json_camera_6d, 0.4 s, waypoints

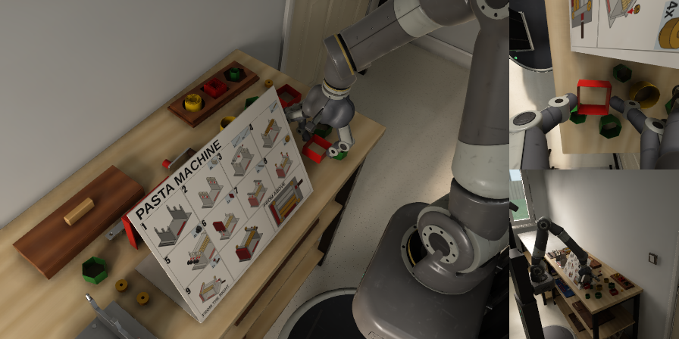R 157 -67 1100, -8 58 81, -79 -54 30, 49, tips 0 -38 176, 30 118 163, 0 35 178, -30 116 164. Base. Camera 915, 5 -61 -79
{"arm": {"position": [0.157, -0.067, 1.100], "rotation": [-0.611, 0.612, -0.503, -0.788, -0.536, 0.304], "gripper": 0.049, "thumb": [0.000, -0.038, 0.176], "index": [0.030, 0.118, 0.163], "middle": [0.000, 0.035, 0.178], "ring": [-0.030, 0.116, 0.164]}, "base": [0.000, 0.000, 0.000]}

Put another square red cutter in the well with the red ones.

{"arm": {"position": [0.134, -0.109, 1.110], "rotation": [-0.392, 0.716, -0.578, -0.915, -0.367, 0.166], "gripper": 0.035, "thumb": [0.000, -0.037, 0.176], "index": [0.030, 0.115, 0.164], "middle": [0.000, 0.032, 0.177], "ring": [-0.030, 0.120, 0.161]}, "base": [0.000, 0.000, -0.001]}
